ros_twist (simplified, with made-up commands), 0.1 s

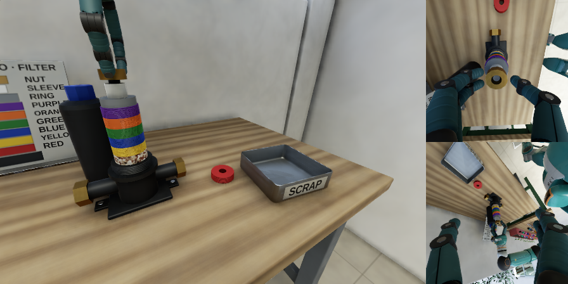R 360 -264 420, 16 55 -82, -90 43 11, 126, tips 0 -75 146, 12 74 147, -12 74 147. L 506 76 258, -1 0 -100, -99 -16 0, 45, tips 0 32 145, 12 -30 146, -12 -30 146. Base. Head -12 24. Camera 198 -20 252, 89 -20 -41, -21 -98 0

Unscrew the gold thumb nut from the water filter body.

right_twist: {linear: {x: 0.000, y: 0.000, z: 0.000}, angular: {x: 0.00, y: 0.00, z: 0.00}}
right_gripper: {position: 0.126}
right_thumb: {thumb_x: 0.000, thumb_y: 0.000, thumb_z: 0.000}
right_index: {index_x: 0.000, index_y: 0.000, index_z: 0.000}
right_middle: {middle_x: 0.000, middle_y: 0.000, middle_z: 0.000}
left_twist: {linear: {x: 0.004, y: 0.006, z: 0.004}, angular: {x: -0.03, y: -0.01, z: -1.98}}
left_gripper: {position: 0.045}
left_thumb: {thumb_x: 0.000, thumb_y: 0.000, thumb_z: 0.000}
left_index: {index_x: 0.000, index_y: 0.000, index_z: 0.000}
left_middle: {middle_x: 0.000, middle_y: 0.000, middle_z: 0.000}
cmd_vel: {linear: {x: 0.000, y: 0.000}, angular: {z: 0.00}}
head: {pan: 0.00, tilt: 0.00}
